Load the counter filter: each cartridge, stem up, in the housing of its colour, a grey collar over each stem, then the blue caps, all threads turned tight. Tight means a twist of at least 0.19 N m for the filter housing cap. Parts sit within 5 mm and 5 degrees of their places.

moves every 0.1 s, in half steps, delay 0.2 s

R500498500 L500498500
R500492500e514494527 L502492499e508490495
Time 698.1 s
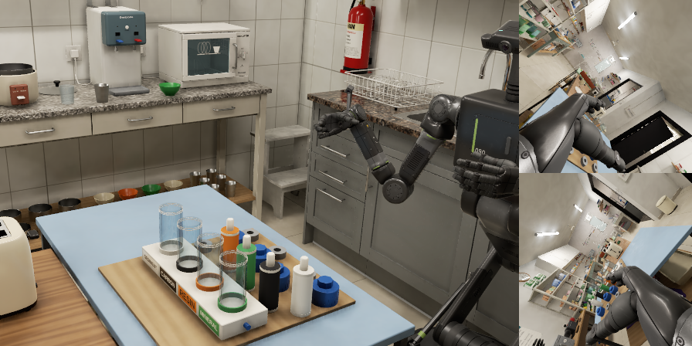C521 R565629708511489401401510488096t515488623i521606624m504606625r487607622l472604602e628693732 L620607561421484559559505580096t515512623i521394624m504394625r487393622l472396602e707682580

R503476501e536478565 L503476501e523472488
R503458501e549456590 L504458502e533450484
R504448502e545440587 L504448502e533438484
R501450502e539436575 L502450499e531436485
R499462498e535440561 L498462497e530444491
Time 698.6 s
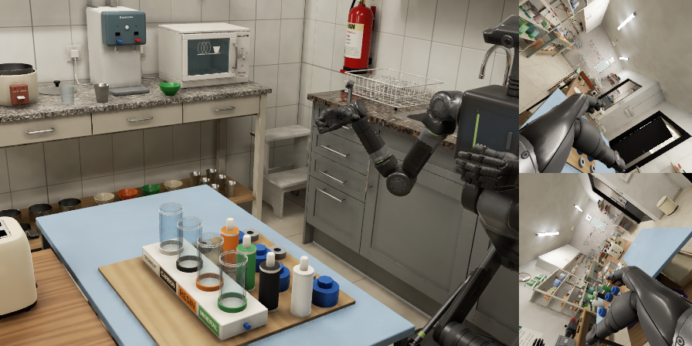C521 R566622708511489401401510488096t515488623i521606624m504606625r487607622l472604602e635686747 L620600561421484559559506580096t515512623i521394624m504394625r487393622l472396602e712673577

R498478497e531458549 L496480498e525462491
Re518478533 L496496498e517484494
R499500498
hold
hold
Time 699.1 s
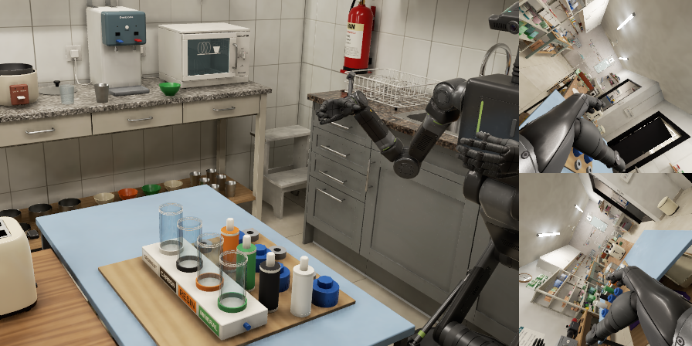C521 R566617708511489401401510488096t515488623i521606624m504606625r487607622l472604602e641677757 L620595561421484559559505580096t515512623i521394624m504394625r487393622l472396602e717665576

hold
B501500501
B506500505
B516500513
B529500522
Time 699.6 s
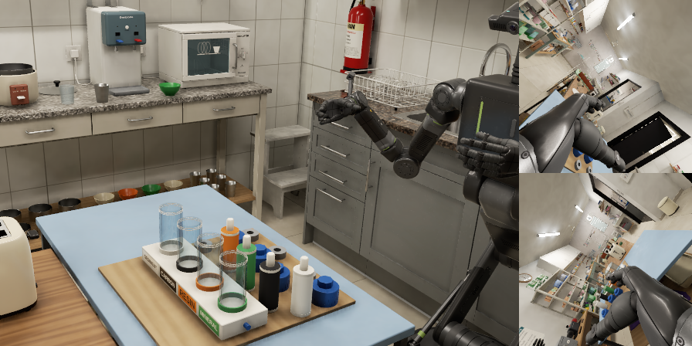C521 R565617708511489401401510488096t515488623i521606624m504606625r487607622l472604602e640677757 L620595560421484559559506581096t515512623i521394624m504394625r487393622l472396602e717665575

B540500530
B549501537
B557502543
B562502547
B566502551
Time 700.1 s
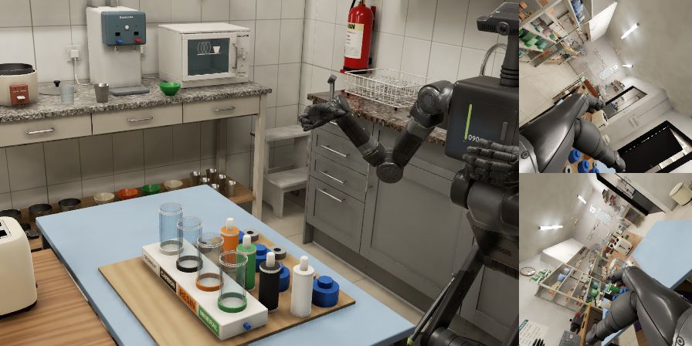C521 R545618680522489403403510477096t515488623i521606624m504606625r487607622l472604602e614677737 L616595540415484550550505587096t515512623i521394624m504394625r487393622l472396602e711665566

B567503552
B567503552
B565502550
B560502546
B553502541
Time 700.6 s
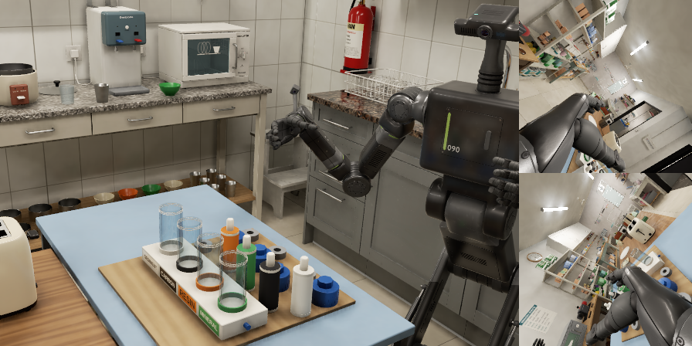C521 R522617631539489409409510460096t515488623i521606624m504606625r487607622l472604602e579677700 L617595506407484534533505594096t515512623i521394624m504394625r487393622l472396602e706665549

B545501535
B535500527
B525500519
B513500510
hold
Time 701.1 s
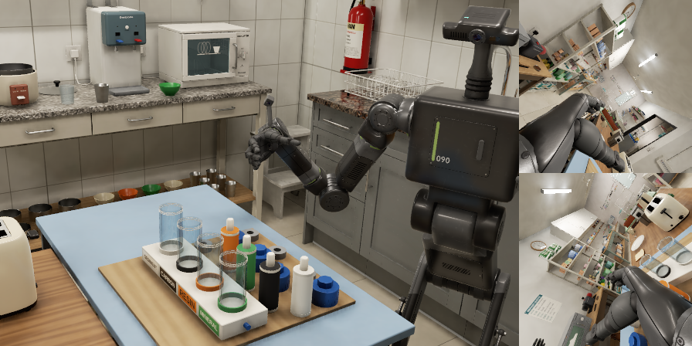C521 R511618598549489414414510450096t515488623i521606624m504606625r487607622l472604602e560677674 L620595485404484523522505597096t515512623i521394624m504394625r487393622l472396602e704665538

hold
hold
hold
hold
hold
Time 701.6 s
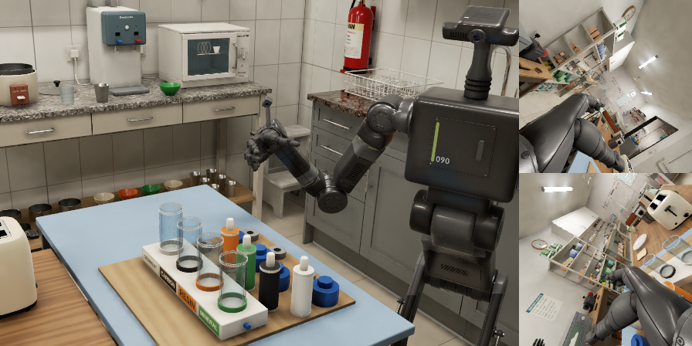C521 R511617598550489414414510449096t515488623i521606624m504606625r487607622l472604602e560677673 L621595485404484522521506598096t515512623i521394624m504394625r487393622l472396602e703665538

Rr500498500
Ri501500500m501500500r500475500l501490505
Ri502500500m502500500r501445484l504460505
Rr502440459l507438484
Ri502500500r502460446l506447457
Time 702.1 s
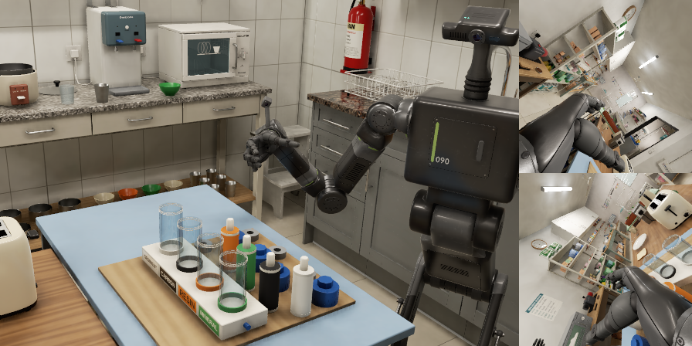C521 R511617597550489414415510449096t515488623i522605624m505606625r488580621l473591608e559677673 L620595485404484522521505598096t515512623i521394624m504394625r487393622l472396602e703665538

Rl503474455
Rl500497472
Rr501500495l500500493
Rl501500498
R501498497499500498500r500500499l501500498
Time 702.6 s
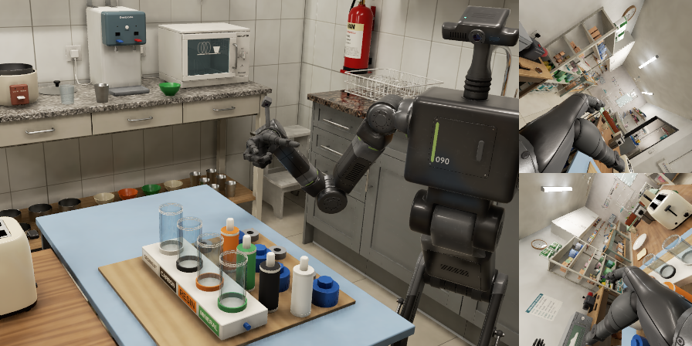C521 R511617597550489414415510449096t515488623i524605624m506606625r490540567l478539562e559677673 L620595485404484522521505598096t515512623i521394624m504394625r487393622l472396602e703665538

R500494493496498498500l501500498
R502488485492496495500e494500494
R503480479488494491500l500500499e491498494
R504474472484492486500e490498492
R503468467479490482500e488498484
R505464462477488479500e486498481
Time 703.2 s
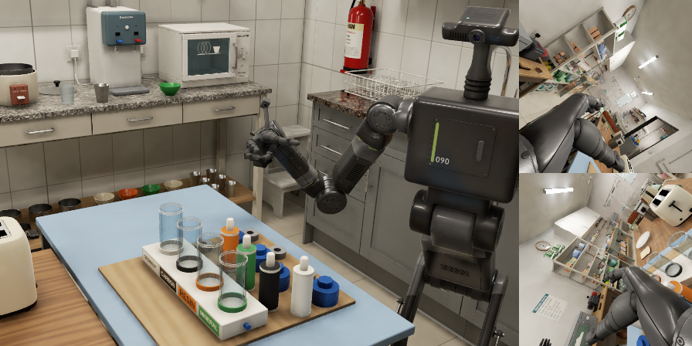C521 R511614595552481416417511446096t515488623i524605624m506606625r490540566l479539560e558677671 L620595485404484522521505598096t515512623i521394624m504394625r487393622l472396602e703665538

R502462458474486474500e483498480
R502458454472482470500e481496477
R500456451471482464500e480496475
R498454447469480458500e478494472
R496454444469476451500e475494471
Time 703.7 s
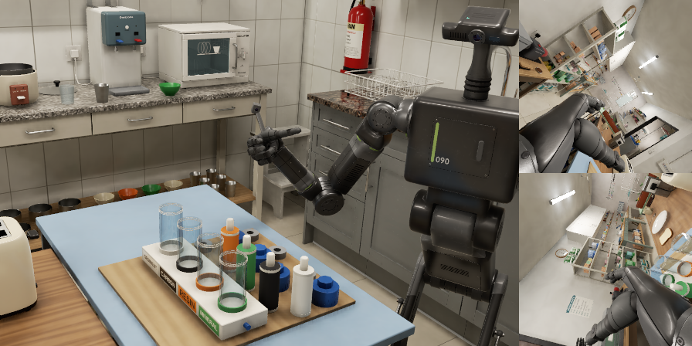C521 R512604585554453430427515433096t515488623i524605624m506606625r490540566l479539560e554676665 L620595485404484522521505598096t515512623i521394624m504394625r487393622l472396602e703665538

R490448443468472440500e471488469
R484442444466464427500e466484467
R477440448467456412500e461480468
R472446454470448406500e460478470
R468456456473446404500
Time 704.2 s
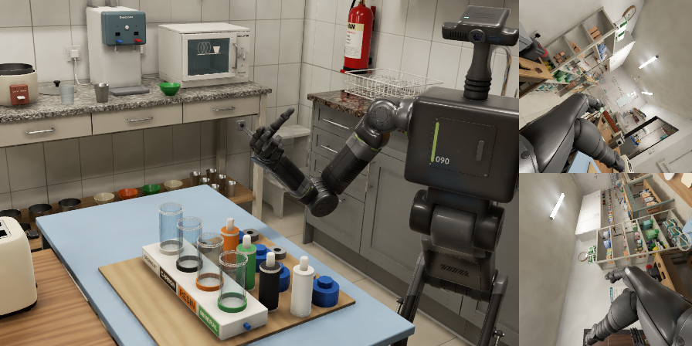C521 R509590572533414461457524413096t515488623i524605624m506606625r490540566l479539560e546673657 L620595485404484522521505598096t515512623i521394624m504394625r487393622l472396602e703665538

R465468456478444403500
R465480451480440399500
R465494444481440397500
R470510436483440393500
R475526429486442391500
